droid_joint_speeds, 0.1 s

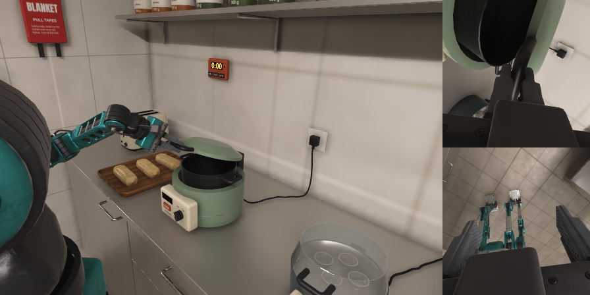R joints 142 28 -126 68 -47 101 -150, 483 -226 374, 0 0 -100, 0 -100 0, 94. L joints 143 99 -115 123 -128 85 -32, 420 521 295, 69 47 -55, 39 40 83, 14. Torso joints 233. Camera 584 -316 628, -2 93 -37, 100 4 2

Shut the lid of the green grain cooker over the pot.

[0.01, -0.01, 0.01, -0.04, 0.01, 0.03, -0.02, 0.00, -0.25, 0.16, -0.14, 0.08, 0.09, -0.08, 0.15, 0.90, -0.013]
